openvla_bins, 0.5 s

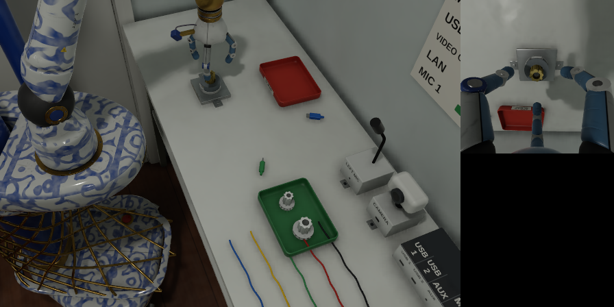R -54 -247 1169, -2 61 79, 14 -78 60, 86, tips 0 -51 147, 44 25 146, -44 25 146. Base. Camera 888, 2 -60 -80

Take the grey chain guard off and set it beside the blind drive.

128 128 132 128 128 128 155 128 128 128 128 128 128 128 128 128 128 128 128
